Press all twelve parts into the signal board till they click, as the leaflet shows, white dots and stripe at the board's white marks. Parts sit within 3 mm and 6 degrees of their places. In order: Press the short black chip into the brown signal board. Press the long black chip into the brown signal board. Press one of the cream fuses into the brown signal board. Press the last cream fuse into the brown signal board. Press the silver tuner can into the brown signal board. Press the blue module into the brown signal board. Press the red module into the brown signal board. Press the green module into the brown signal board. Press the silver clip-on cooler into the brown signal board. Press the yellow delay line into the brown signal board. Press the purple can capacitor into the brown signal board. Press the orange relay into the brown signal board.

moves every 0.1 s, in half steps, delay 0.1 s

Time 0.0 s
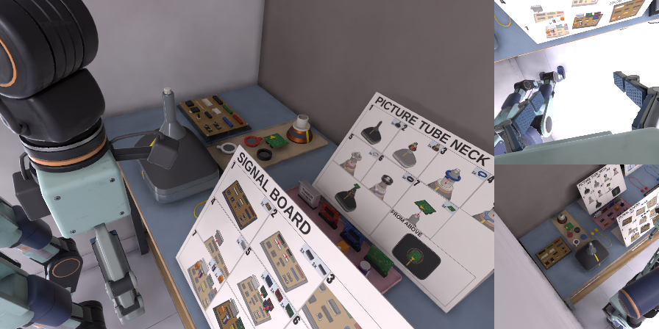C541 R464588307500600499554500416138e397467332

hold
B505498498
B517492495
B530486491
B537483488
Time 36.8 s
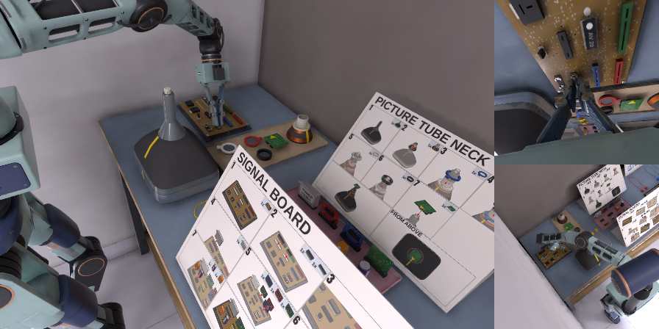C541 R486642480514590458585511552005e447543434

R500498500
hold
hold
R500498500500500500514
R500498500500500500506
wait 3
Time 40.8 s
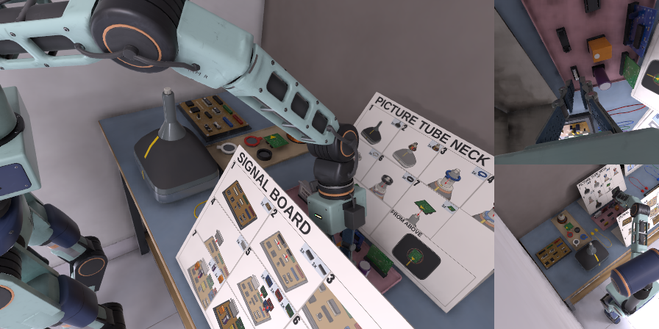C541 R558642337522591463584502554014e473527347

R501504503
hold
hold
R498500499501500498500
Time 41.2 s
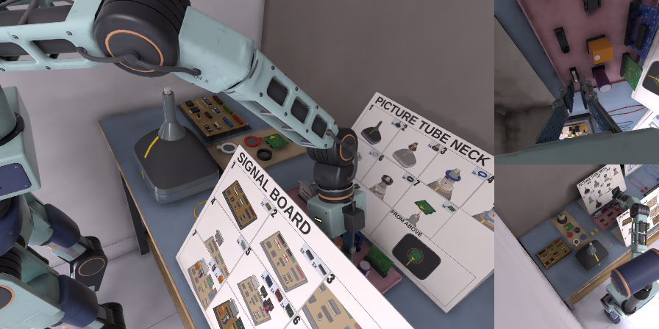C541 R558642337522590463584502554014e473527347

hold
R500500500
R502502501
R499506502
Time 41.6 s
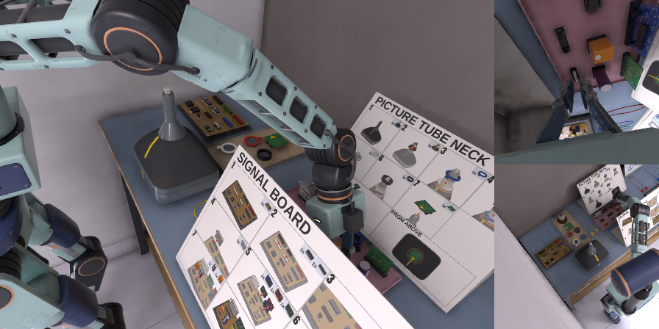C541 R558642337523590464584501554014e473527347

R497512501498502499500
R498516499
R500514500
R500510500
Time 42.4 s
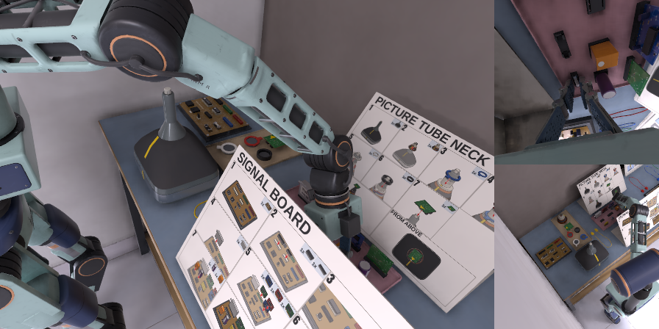C541 R558646337523590463585501553012e474529348

hold
hold
hold
R500496500
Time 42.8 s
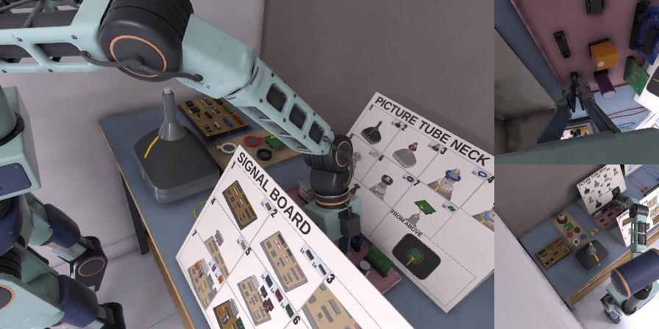C541 R558646337523590463585501553005e474529348

R500492500
R500492500
R500492500
R500484500
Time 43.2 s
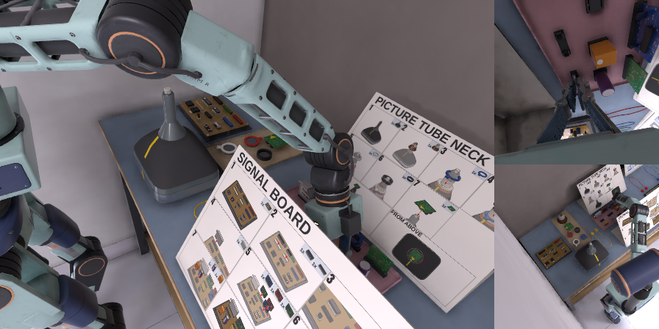C541 R558644337523590463585501553005e474528348

R500478500
R500484500
hold
hold
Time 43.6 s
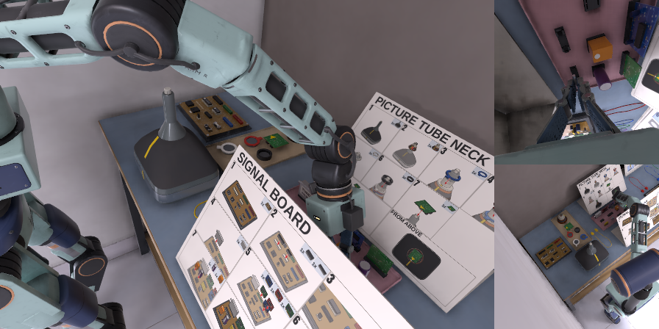C541 R558641337523590463585501553005e473525348

R497492507
R491480518
R477462542
R460452568e486440520
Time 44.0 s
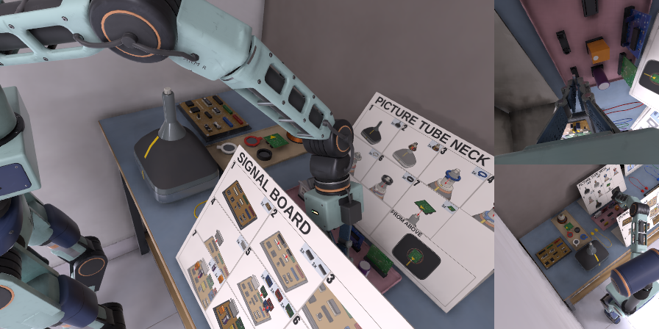C541 R555637342523590463585500553005e472520349

R445458594
R438476607
R433490613
R433498615501502503500e493474555
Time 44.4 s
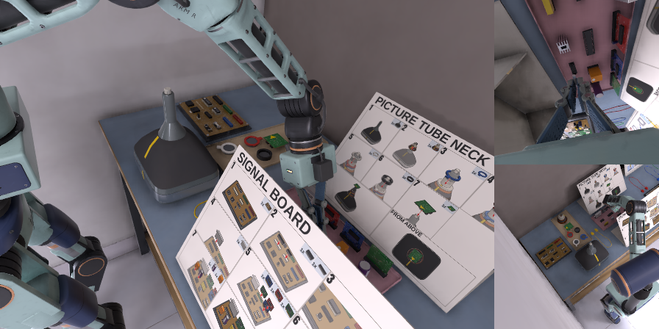C541 R543630364524590463585500553005e469508360

R433500615e495484552
R433502615
R433502613
R434500612
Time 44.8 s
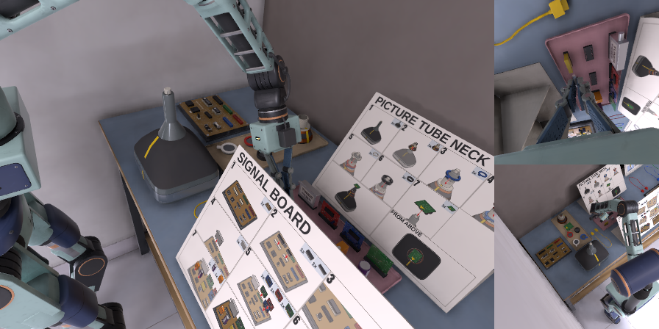C541 R527631392523590463585500553005e467504373

R437500610
R435500616e492504564
R433502613e493510562
R433502615e489512567
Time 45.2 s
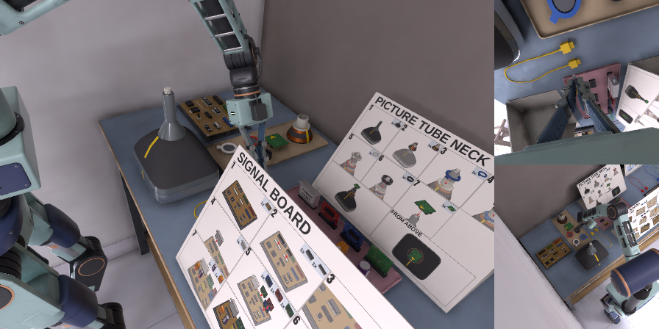C541 R514631413523590463585500552005e465505387

R433500615e485514569
R433500613
R436500612
R435500614502502501500
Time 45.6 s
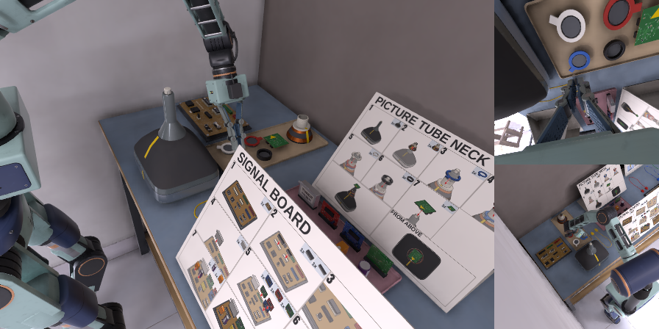C541 R500631438523590463585500552005e461508403

R433502613e476532572
R433504613e474538571
R436512608e471544572
R441522599
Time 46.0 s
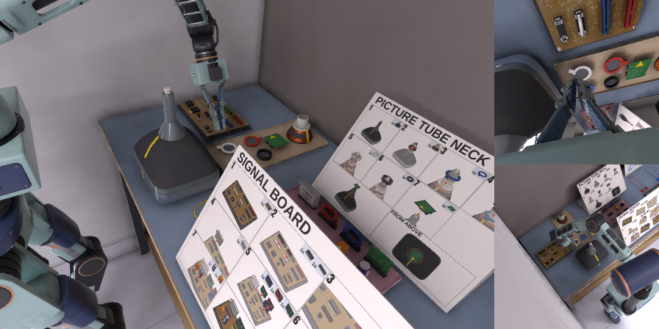C541 R486632463522590463586500551005e455516419

R455534577
R472538549
R488530525502500501500
R497516507
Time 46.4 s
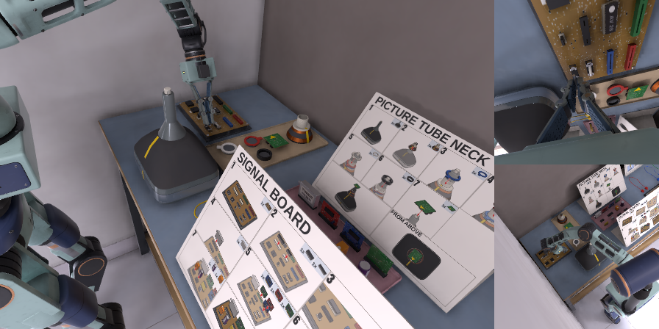C541 R479639475523590463586500552005e450526429

R499506502
hold
hold
R501502498
R501504496500502500500
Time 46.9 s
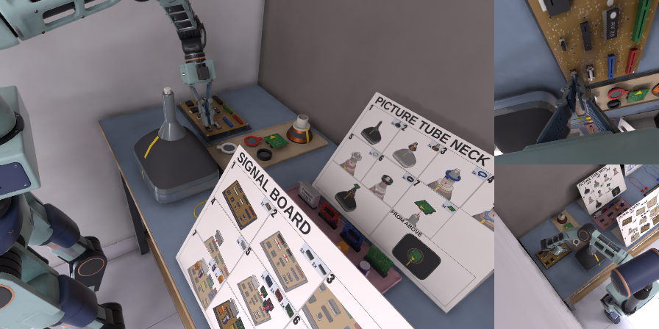C541 R478639475522590464586500552005e450526429

R501506496
hold
R500504500
R500506500
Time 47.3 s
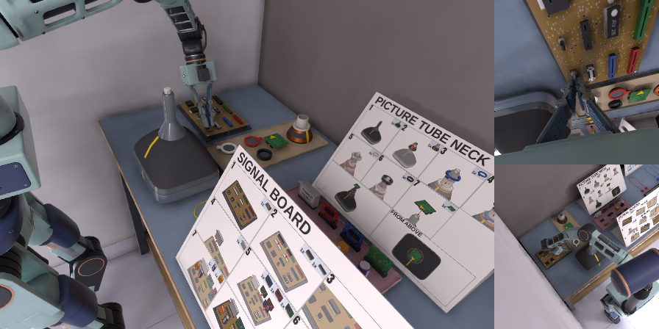C541 R479640475522590463586500551005e451527429

R500508500
R500508500
R500510500
R500512500
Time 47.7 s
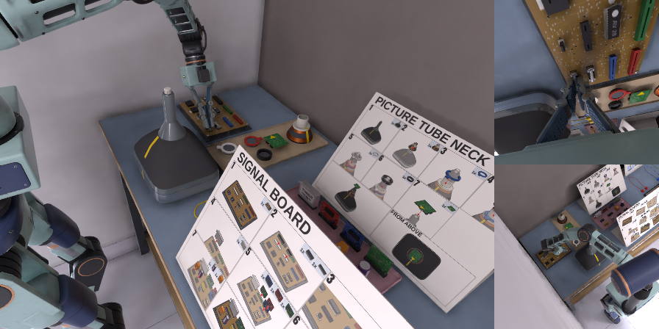C541 R479641475522590463586499551005e450528429

R500514500
R500512500
R500512500
hold
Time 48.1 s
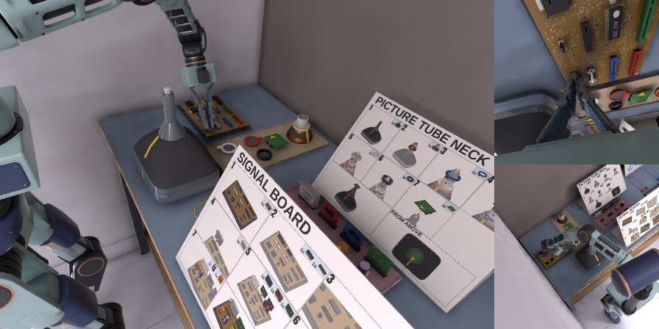C541 R479642475523590463586499551005e450528430

hold
R500506500
R500500500
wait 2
R500500500500500500514
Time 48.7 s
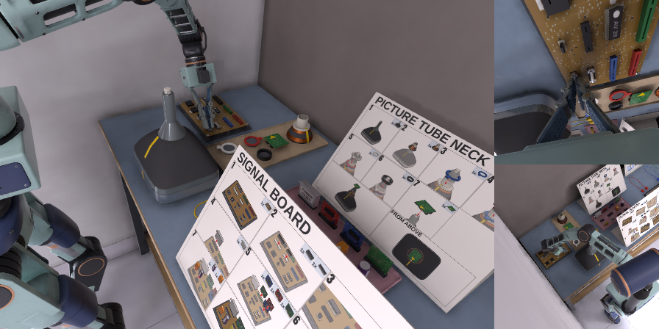C541 R479642475522590463586500551005e450528429

R500500500500500500506
hold
hold
R500494500
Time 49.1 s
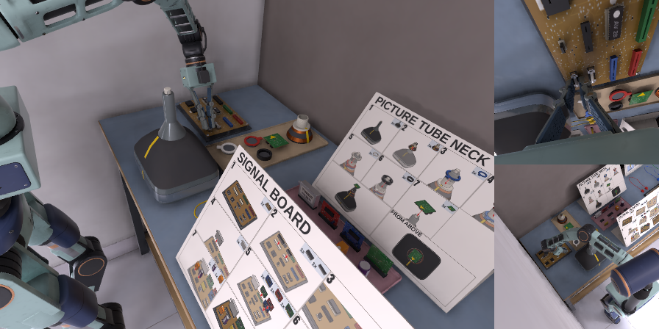C541 R479642475522590463586500551012e450528429

R501486498
R512466485504500501500
R530444467507500503500e528444446
R556438440513500505513
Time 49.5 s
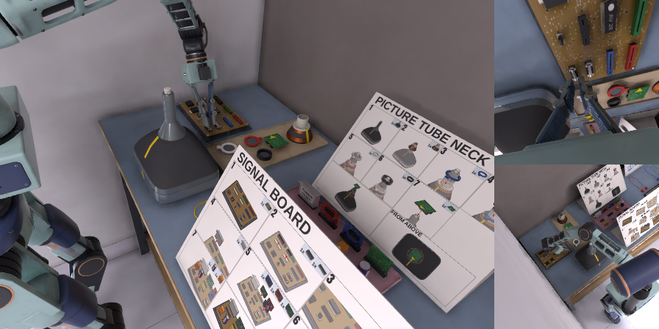C541 R482635471522591466586499551012e453521424

R580452418516498509500
R593472401519498512500
R598488395519498512500e550470374
R598496395522498511500e546488374
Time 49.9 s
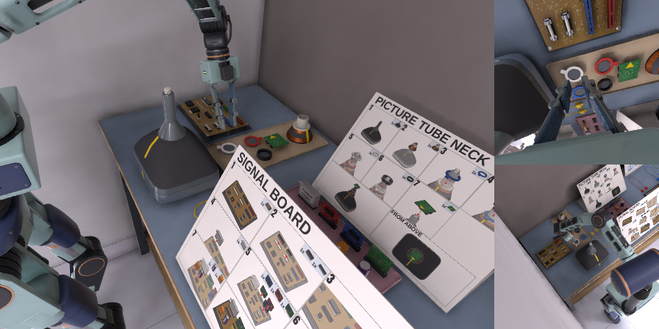C541 R500628451515597479585498552025e463509399

R597500397522498511500e538500377
R597500397520498510500e532512381
R599500397520498510500e527526384
R600502395522498511500e523540389
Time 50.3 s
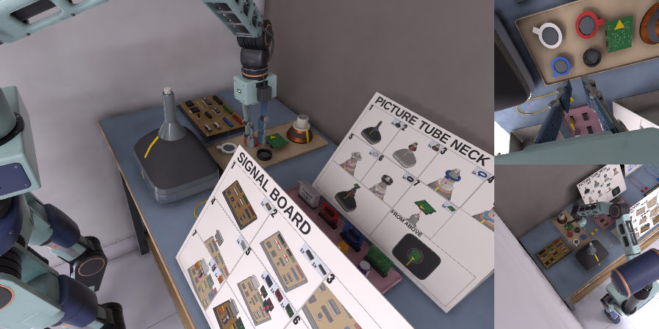C541 R521628429507600494585497553025e471512373

R597500397522498509500e518550400
R598500395520498508500e514562411
R596502398520498508500
R582508414519498507500
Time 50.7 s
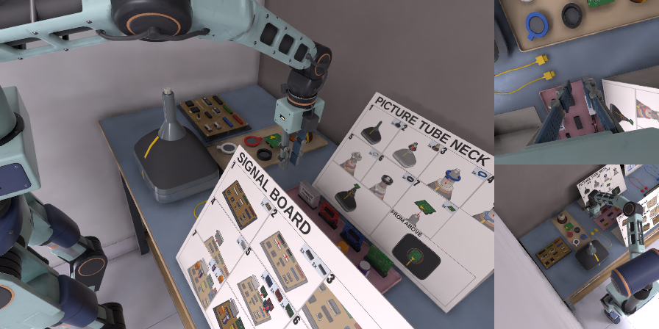C541 R542628406499599510584495554025e474526354

R557514439513498505500
R536514463508498501500
R517512485
R505506498
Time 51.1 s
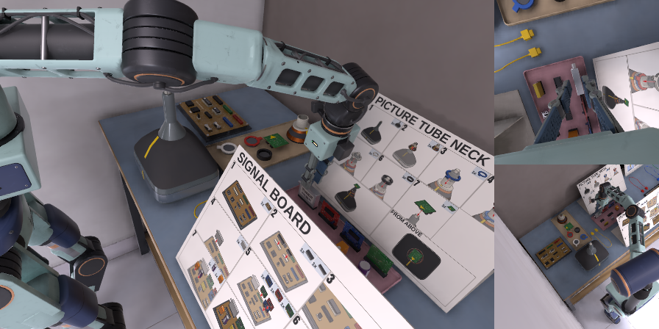C541 R551631397496598518584494555025e476536352

hold
hold
hold
R499506502
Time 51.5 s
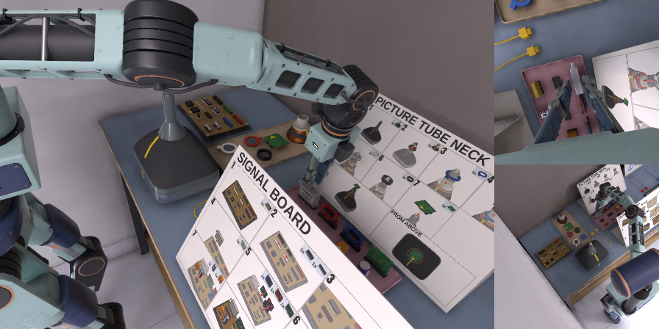C541 R551631397496598517583493555025e476535352

R499512502499500502500
R499516502
R499520502
R502520501
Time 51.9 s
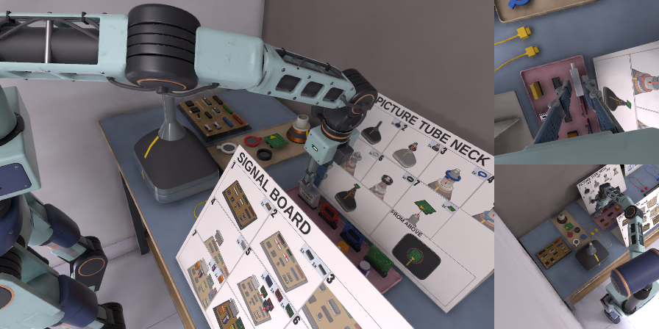C541 R551635398496598517584494555025e476538354

R502518501
R500514500
R498508499
hold
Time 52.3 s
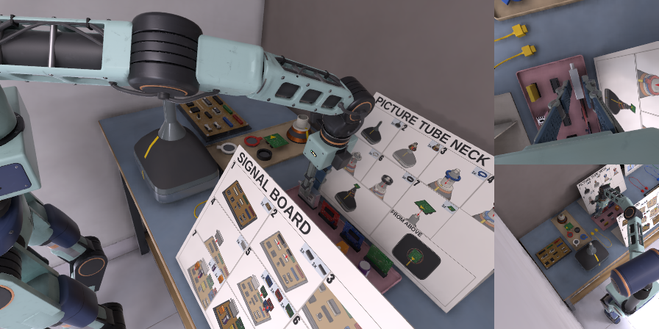C541 R551638398496598517583494555025e477540354

hold
hold
R502500501500500500483
hold
hold
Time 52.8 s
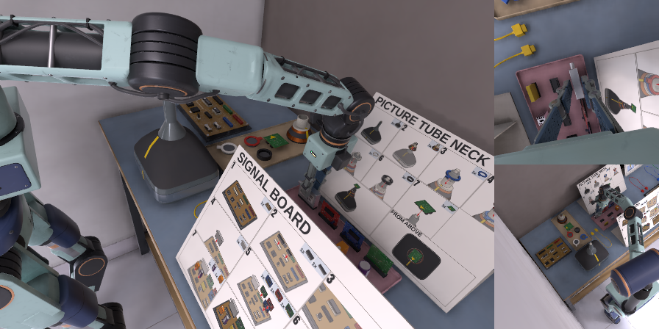C541 R551637398496598517583494555016e477540354

hold
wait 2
R500498500
R500496500
R500492500
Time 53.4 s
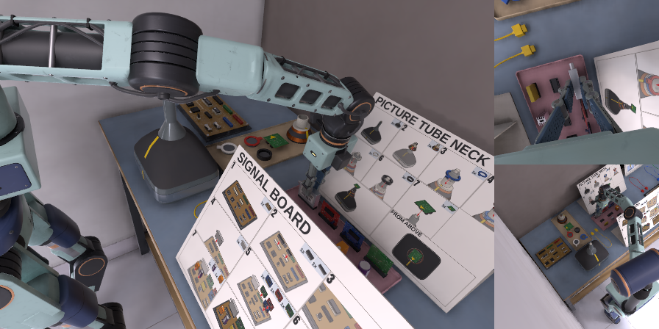C541 R551637398496599517584494555015e477540354

R500488500
R500484500
R500478500
R498480499
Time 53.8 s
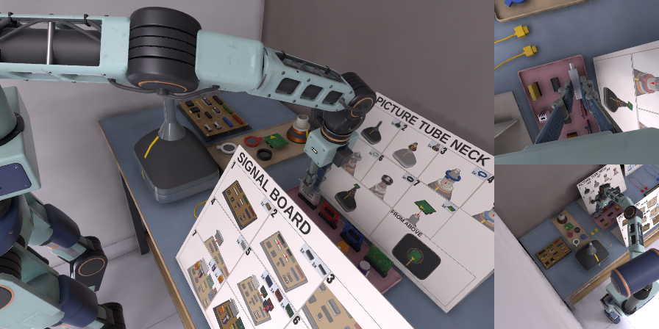C541 R551634398496598517584494555015e476537354

R498488499
hold
hold
R496490509
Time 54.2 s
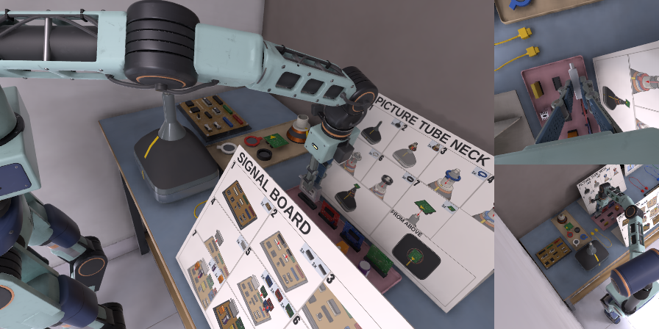C541 R551632398496598517584494555015e476536353

R489478522
R474460550
R458448578e492448510
R443458604e493452523
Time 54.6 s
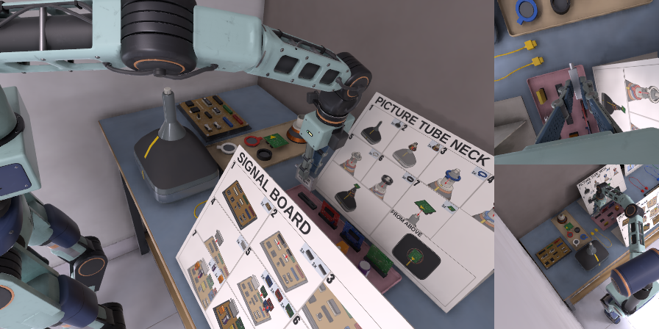C541 R545625408496599517584494554015e475528355

R436478617502502501500e496462537
R432492622e498470549
R432496623e499480558
R433498626e498486566
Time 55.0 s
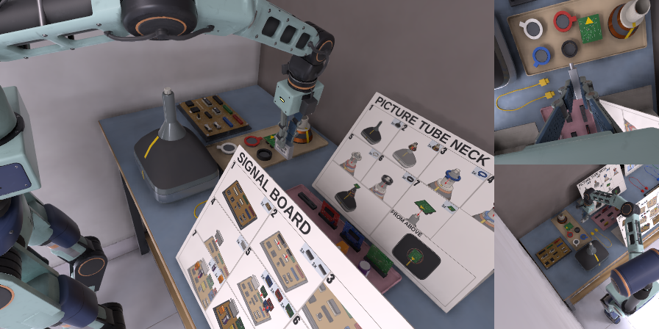C541 R531622434496598517584494554015e474521365

R434500622500502500500e496492569
R432498623
R434500622
R434500622
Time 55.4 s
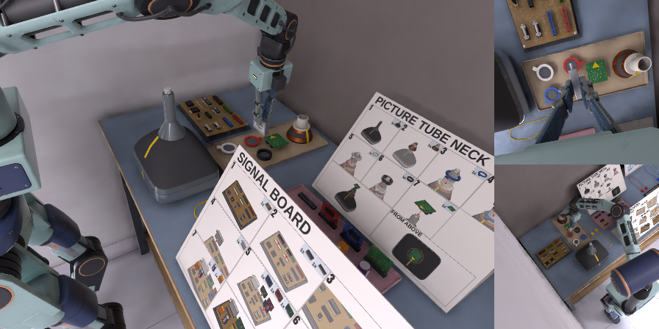C541 R517622460497599517585494553015e473520381

R432500623500502500500
R432500623e480514589
R432500622e475522589
R433500624502500501500e467526594
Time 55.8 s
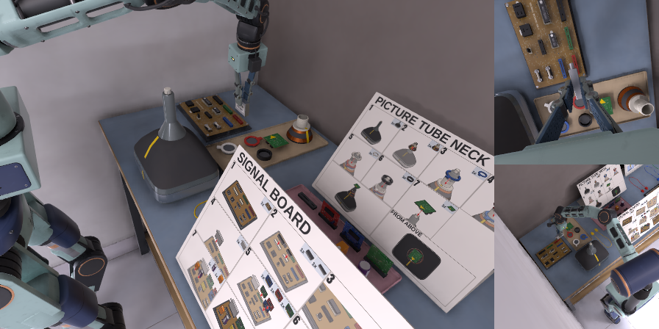C541 R501622490497599516585494552015e468523401

R433500624502502501500e459532598
R434508622e452542599
R439520611e446552597
R451532590e448556583
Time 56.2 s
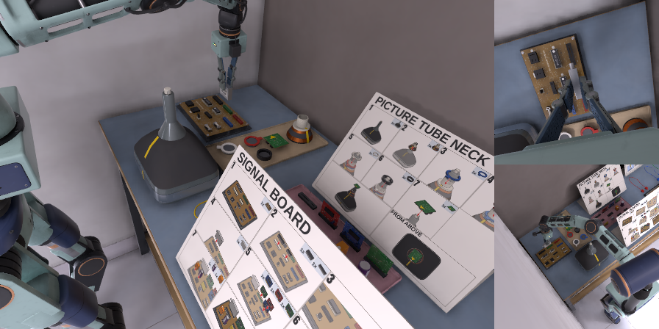C541 R488624513496599517585494552015e457532423

R467540562e460556557
R486532531
R498518510
R501506503
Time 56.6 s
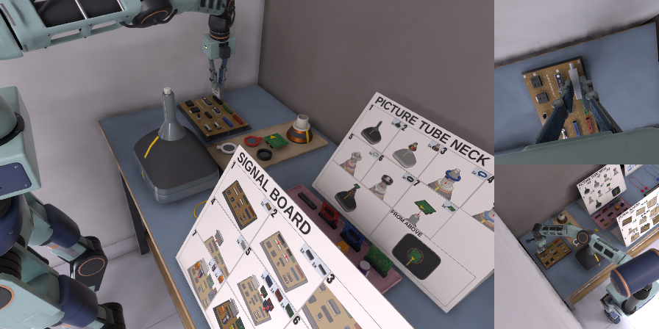C541 R484630522497598517585493552015e451541431

R500502500500502500500
R500500500
hold
hold
R500502500
